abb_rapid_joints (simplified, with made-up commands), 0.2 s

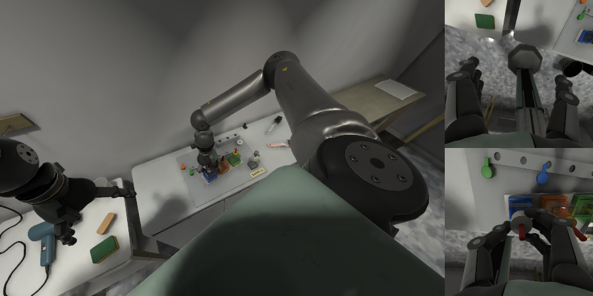R joints 89 42 -122 107 -59 -10 -118, 453 -237 116, -1 0 -100, 1 -100 0, 29, tips 0 -20 144, 23 18 145, 0 27 147, -23 7 142. L joints 122 33 -107 131 -73 21 -83, 391 124 381, 0 0 -100, 0 -100 0, 126, tips 0 76 145, 23 -74 147, 0 -74 147, -23 -74 147. Torso joints 882. Base. Head -39 53. Camera 113 -47 800, 46 -38 -80, -63 -78 0
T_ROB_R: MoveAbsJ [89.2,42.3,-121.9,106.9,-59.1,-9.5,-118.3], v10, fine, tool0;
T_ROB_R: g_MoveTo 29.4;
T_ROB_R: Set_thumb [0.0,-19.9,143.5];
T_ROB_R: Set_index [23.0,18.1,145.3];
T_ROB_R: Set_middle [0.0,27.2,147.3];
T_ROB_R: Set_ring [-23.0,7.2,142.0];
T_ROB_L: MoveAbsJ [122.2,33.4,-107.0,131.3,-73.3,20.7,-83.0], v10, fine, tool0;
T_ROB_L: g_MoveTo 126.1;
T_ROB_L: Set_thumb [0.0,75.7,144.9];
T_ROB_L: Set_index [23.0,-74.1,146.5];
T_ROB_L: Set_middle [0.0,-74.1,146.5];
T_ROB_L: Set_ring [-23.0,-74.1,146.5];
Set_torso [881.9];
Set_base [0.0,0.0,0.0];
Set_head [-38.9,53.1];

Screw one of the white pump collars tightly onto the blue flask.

T_ROB_R: MoveAbsJ [86.3,43.4,-118.3,106.0,-61.2,-10.7,-96.0], v80, fine, tool0;
T_ROB_R: g_MoveTo 14.5;
T_ROB_R: Set_thumb [0.0,7.2,131.0];
T_ROB_R: Set_index [23.0,3.5,140.8];
T_ROB_R: Set_middle [0.0,-0.8,137.8];
T_ROB_R: Set_ring [-23.0,4.7,141.5];
T_ROB_L: MoveAbsJ [122.1,33.3,-107.1,131.1,-73.3,20.8,-83.0], v10, fine, tool0;
Set_base [-0.1,-0.2,0.0];
